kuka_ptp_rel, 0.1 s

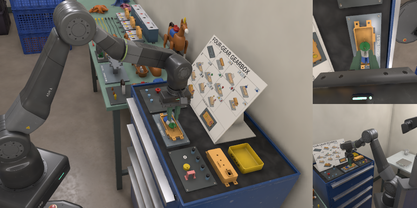R joints -43 42 69 0 69 98, 523 343 73, 0 0 -100, -82 -57 0, 18. Torso joints 499. Base. Camera 658 -455 771, -20 76 -62, 95 29 6

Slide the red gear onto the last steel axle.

PTP_REL {A1 -1.95, A2 0.19, A3 -0.96, A4 -0.01, A5 0.78, A6 1.95}
